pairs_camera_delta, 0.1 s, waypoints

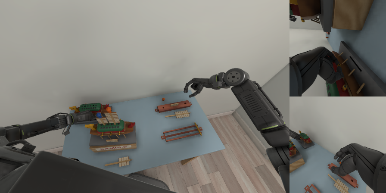R 221 -17 599, -45 70 55, -42 -71 56, 22, tips 13 22 104, 20 57 106, 5 57 105, -8 33 56, -18 33 50. L -368 129 805, -8 -6 99, -99 7 -7, 1, tips 15 -28 90, 16 -45 92, 6 -37 53, -8 -35 48, -18 -34 43. Base. Head 15 52. Camera 789, 0 -61 -79

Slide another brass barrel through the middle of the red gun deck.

R: position x=+0 y=+0 z=+0 grip=-1 thumb thumb_x=+1 thumb_y=-1 thumb_z=+0 index index_x=+0 index_y=+1 index_z=+0 ring ring_x=+0 ring_y=+0 ring_z=+0 little little_x=+0 little_y=+0 little_z=+0 | L: position x=-1 y=-2 z=+2 rotation rx=+0.5 ry=+0.1 rz=+0.2 grip=-1 thumb thumb_x=+1 thumb_y=-6 thumb_z=-2 index index_x=+1 index_y=+4 index_z=-3 middle middle_x=+0 middle_y=+0 middle_z=+0 ring ring_x=+0 ring_y=+0 ring_z=+1 little little_x=+1 little_y=+1 little_z=+1 | base forward=+0 left=+0 turn_left=+0.0 | head pan=+0.4 tilt=+0.0
